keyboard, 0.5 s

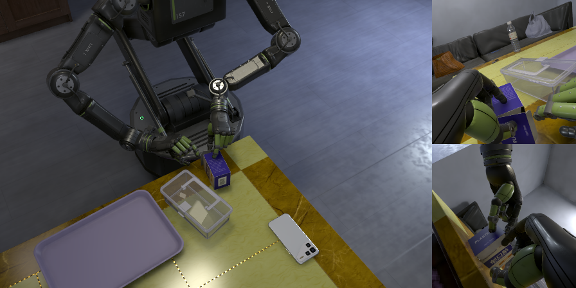R -83 1167 947, 73 52 -44, 61 -79 8, 23, tips 15 20 124, 15 74 125, 7 43 74, -10 40 66, -21 39 60. L -13 1134 945, -22 81 -55, -32 47 82, 19, tips 15 -23 124, 15 -70 125, 6 -45 65, -10 -42 58, -22 -41 53. Camera 1657, 0 76 65, 100 0 0

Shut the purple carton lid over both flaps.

R> d8 f1 s3 L> x1 thumb 0 2 0 index 0 -6 1 middle 0 1 5 ring 0 1 4 little 1 1 3
